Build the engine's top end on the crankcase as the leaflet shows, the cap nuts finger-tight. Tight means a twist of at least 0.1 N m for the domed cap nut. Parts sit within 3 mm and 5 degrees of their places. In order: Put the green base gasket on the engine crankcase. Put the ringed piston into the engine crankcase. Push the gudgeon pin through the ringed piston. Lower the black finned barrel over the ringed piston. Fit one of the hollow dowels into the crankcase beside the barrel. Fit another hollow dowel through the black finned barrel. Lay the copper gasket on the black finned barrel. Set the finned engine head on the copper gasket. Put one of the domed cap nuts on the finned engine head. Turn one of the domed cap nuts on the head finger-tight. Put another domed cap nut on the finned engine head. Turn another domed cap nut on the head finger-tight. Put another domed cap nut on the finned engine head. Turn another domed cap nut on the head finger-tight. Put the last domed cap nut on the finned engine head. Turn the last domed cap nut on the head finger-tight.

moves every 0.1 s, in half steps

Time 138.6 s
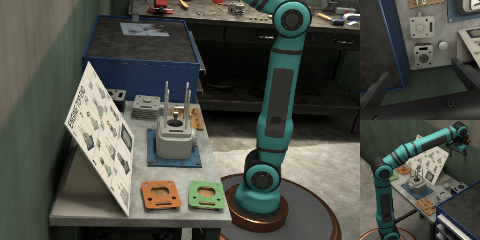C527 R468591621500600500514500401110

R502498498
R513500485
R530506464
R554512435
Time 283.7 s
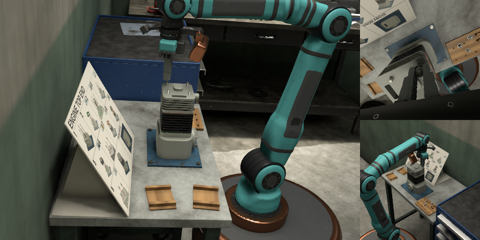C527 R500623563500600500516500599012

R504504500
R504506500
R504506500
R502506500
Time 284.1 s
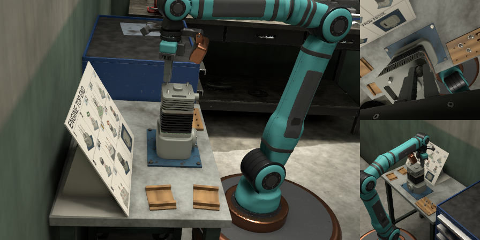C527 R501624563500600500516500599012

R502508500
R502508502
R502506502
hold
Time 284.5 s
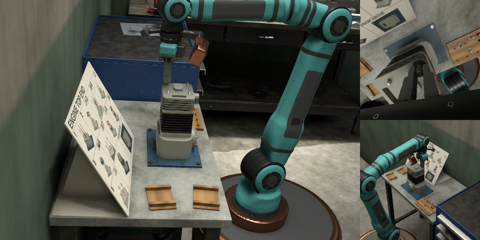C527 R501625563500600500516500599012

R502502500
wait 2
R502500500500546500500
R502500500500592500500
R502500500500626500500
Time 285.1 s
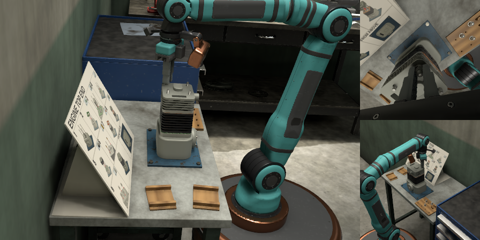C527 R501625563500600500548500588012

R502500500500630500500
R502500500500632500500
R502500500500632500500
R504500500500632500500
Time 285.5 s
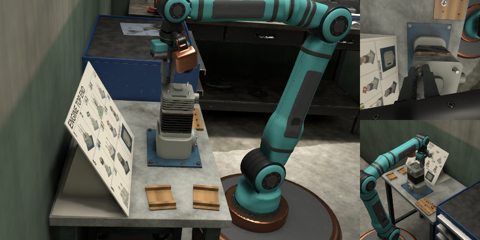C527 R501625563500600500597500523012

R504500500500632500500
R504500500500632500500
R504500500500632500500
R504500500500632500500
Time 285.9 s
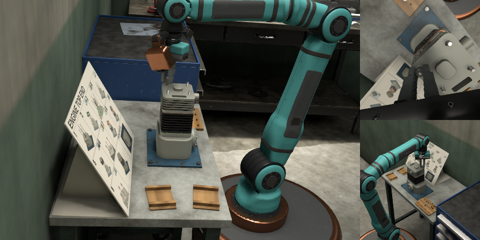C527 R501626563500600500583500444012

R504500500500632500500
R504500500500632500500
R504500500500630500500
R504500500500630500500
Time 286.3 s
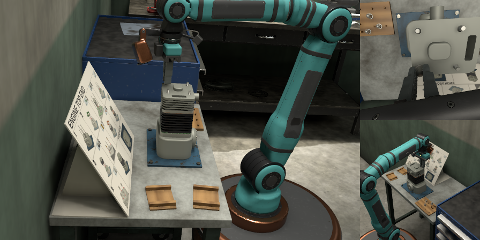C527 R500626563500600500515500401012

R504500500500632500500
R504500500502632500500
R504500498502632500500
R504500498500632500500
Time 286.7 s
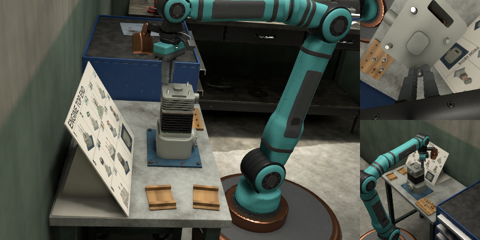C527 R500626563500600500437500423012

R504500498500632500500
R504500498500632500500
R504500498500632500500
R504500498500632500500
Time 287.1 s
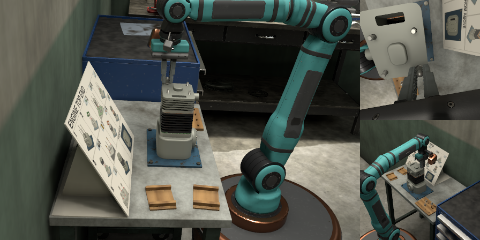C527 R501626564500600500400500495012

R504500498500630500500
R504500498500628500500
R504500498500594500500
R502500498500550498500
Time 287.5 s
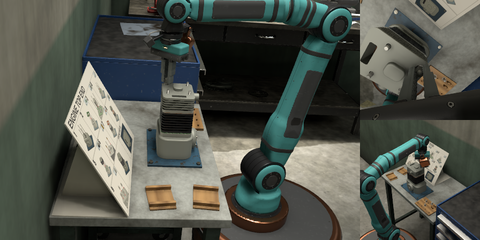C527 R501626563500600500421500561012

hold
hold
hold
R502500498500488500510
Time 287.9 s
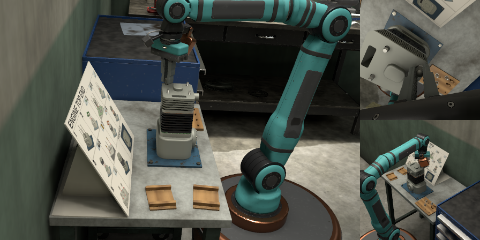C527 R501626563501600501422500563014

R502498498498470502507
R502498498498432502500
R504496500498398500500
R502498500500374500500
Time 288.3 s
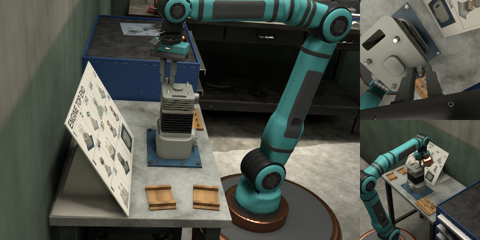C527 R501626563500600500403500522019

R502498502500368500500
R502498502500368502500
R504498502500368500500
R502498500500368500500
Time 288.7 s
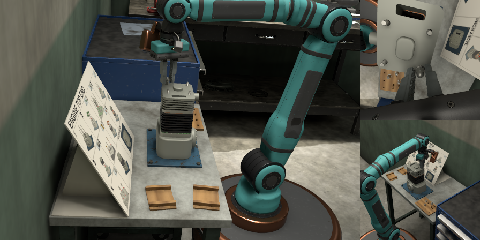C527 R501626563500600500418500443019

R502498500500368500500
R502498500498368500500
R502498500498366500500
R502498500498366500500
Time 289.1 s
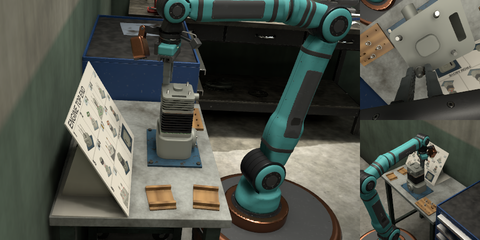C527 R501626563501600500488500401019

R502498500500368502500
R502498502500368502500
R502498502500368500500
R502498502500368500500
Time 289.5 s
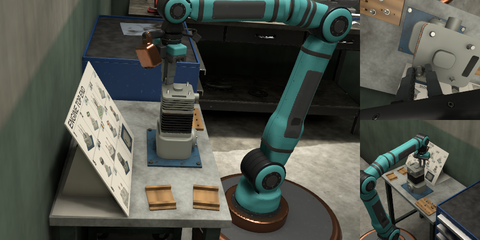C527 R501626563500600500565500424019

R502498500500368500500
R502498500498368500500
R502498500500366498500
R500498502500368498500
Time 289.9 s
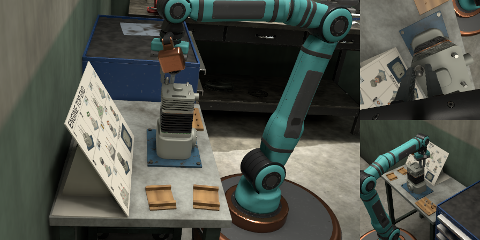C527 R501626563500600500600500498019

R502498500500368500500
R502498500500368500500
R502498500500366500500
R502498502500368500500
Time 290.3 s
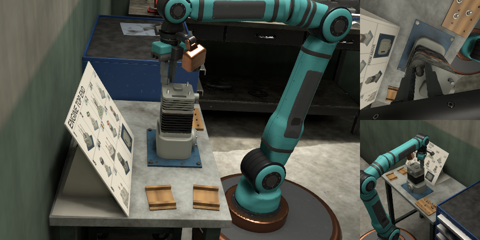C527 R501626563500600500568500573019

R502498502500384500500
R502498500500406500500
R502498500500438500500
R502498500500464500481
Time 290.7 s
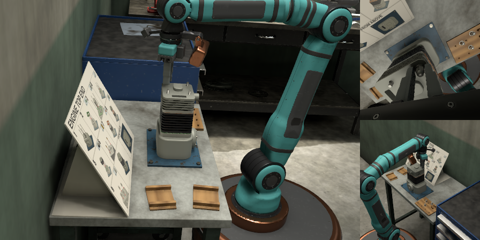C527 R501626563500600500520500598019

R502498502500484500500
R502498500
hold
R502498500500506500500
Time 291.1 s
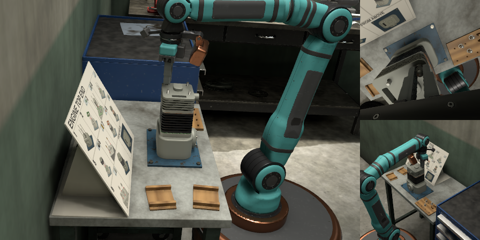C527 R501626563500600500515500599012

R502498500500542500500
R502498500500586500500
R502498500500620500500
R502498500500630500500
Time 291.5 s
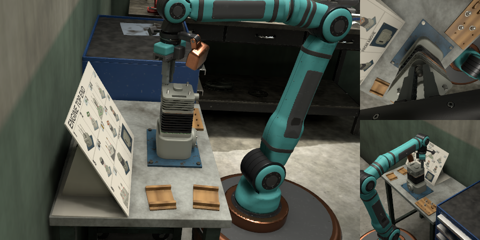C527 R501626563500600500564500577012

R502498500500632500500
R502498500500632500500
R502498500500632500500
R502498500500632500500
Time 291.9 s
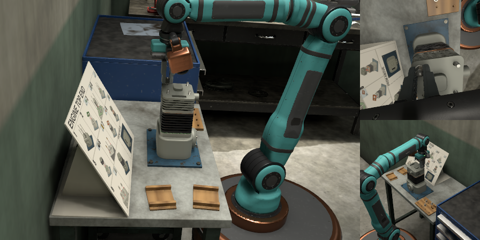C527 R501626563500600500600500505012

R504498500500632500500
R504498500500632500500
R504498500500630500500
R504498500500630500500
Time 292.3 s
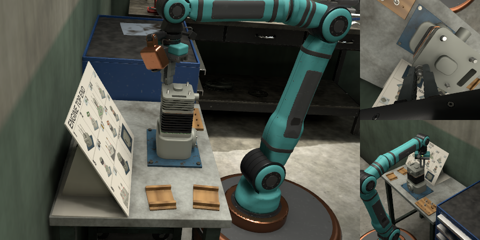C527 R500626563500600500571500430012

R504498500500632500500
R504498500500632500500
R504498500500632500500
R506498500500632500500
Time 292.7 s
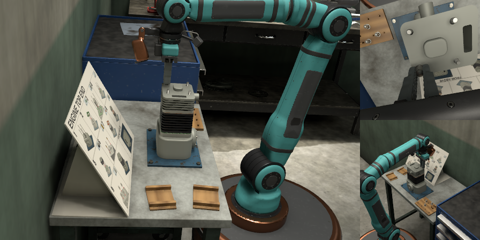C527 R500626563500600500496500400012

R506498500500632500500
R506498498500632500500
R506498498500632500500
R506498498500632500500
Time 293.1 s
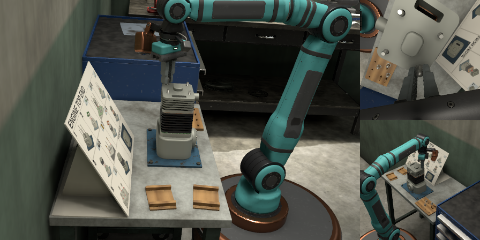C527 R500626564499600500423500436012

R504498498500630500500
R504498498500630500500
R504498498500632500500
R504498498500632500500
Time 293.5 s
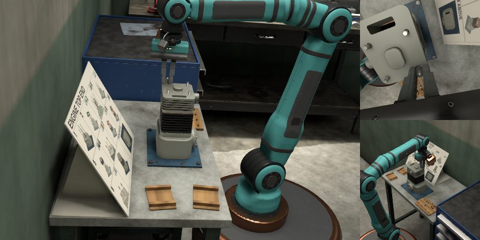C527 R501626564500600500401500514012

R504498498500630500500
R504498498500598500500
R502498498498554500500
hold
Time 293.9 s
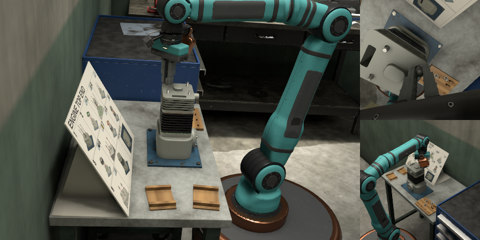C527 R501626564500600500422500563012

hold
hold
R502498498500488500510
R502498498500470500507
R502498498500432500500
